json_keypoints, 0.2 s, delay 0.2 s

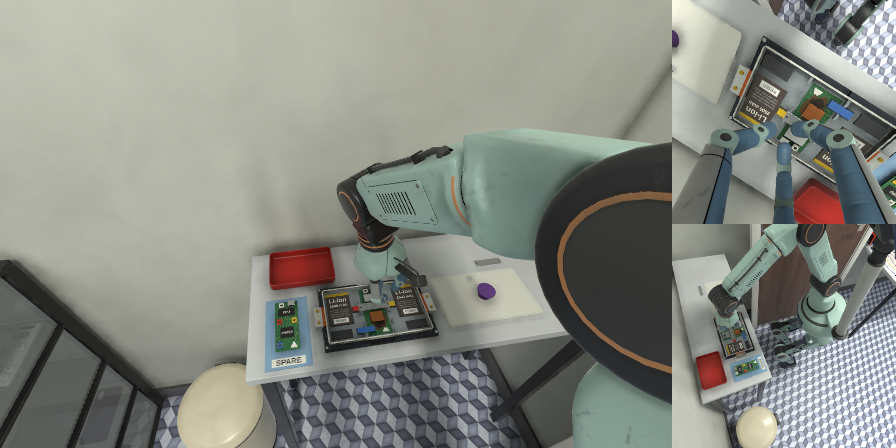R 444 146 866, 5 -20 -98, -23 95 -21, 20, tips 0 -18 146, 16 9 147, -16 9 147. Base. Camera 69 217 1390, 73 6 -68, 8 -100 0
{"arm": {"points": [438.4, 170.3, 983.3, 448.4, 126.8, 870.1, 439.3, 164.9, 861.7], "thumb": [0.0, -18.2, 146.5], "index": [15.7, 8.7, 146.9], "middle": [-15.5, 9.1, 146.6]}, "base": [0.0, 0.0, 0.000]}

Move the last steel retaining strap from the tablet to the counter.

{"arm": {"points": [436.4, 168.0, 973.4, 446.7, 124.6, 860.2, 437.5, 162.8, 851.8], "index": [15.6, 8.6, 147.0], "middle": [-15.8, 8.6, 147.0]}, "base": [-0.1, -0.2, 0.000]}
